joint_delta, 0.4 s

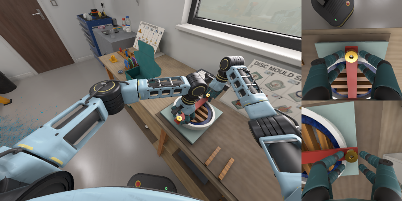R joints 63 28 -39 58 48 -105 63, 602 -308 95, 0 0 -100, 64 -77 0, 35, tips 18 -25 131, 19 26 131, -19 25 131, -19 -25 131. L joints 82 -7 -86 71 81 -92 -59, 431 -117 95, 0 0 -100, 73 69 0, 34, tips 19 25 131, 19 -25 131, -19 -26 131, -19 25 131. Torso joints 680. Base. Camera 132 7 557, 65 8 -76, 12 -99 0

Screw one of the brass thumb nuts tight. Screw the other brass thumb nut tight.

R517514470483530516249499t500500500i500500500m500500500r500499500 L504499497486501504732501t499500500i500499500m500500500r500500500 B500500500
